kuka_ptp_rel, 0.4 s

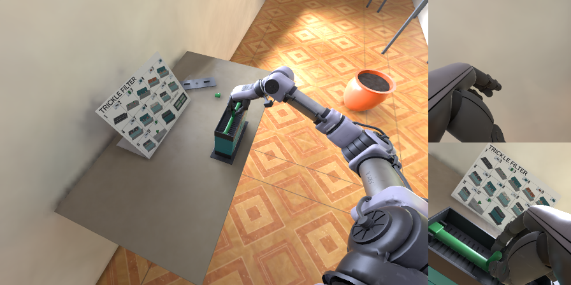R joints 8 60 96 81 -60 -22, 516 -492 981, 9 13 -99, 90 42 14, 4, tips 15 38 123, 22 64 126, 5 51 124, -12 43 56, -28 40 50. L joints 9 26 129 0 -86 23, 502 408 1070, 29 21 -93, -91 -25 -34, 96, tips 15 12 123, 26 -105 124, 5 -106 125, -16 -106 122, -40 -102 103. Torso joints 477. Base. Head -46 57. Camera 208 -50 1577, 38 -39 -84, -72 -70 0

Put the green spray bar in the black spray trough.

R: GRIP(29.1)
R: SET_thumb({thumb_x -0.1, thumb_y -7.1, thumb_z 0.8})
R: SET_index({index_x 0.6, index_y 4.4, index_z -0.6})
R: SET_middle({middle_x 0.0, middle_y 13.8, middle_z 0.4})
R: SET_ring({ring_x 0.1, ring_y -1.6, ring_z 6.8})
R: SET_little({little_x 0.3, little_y -2.3, little_z 6.9})
L: PTP_REL {A1 0.00, A2 -0.05, A3 0.00, A4 -0.03, A5 0.00, A6 -0.02}
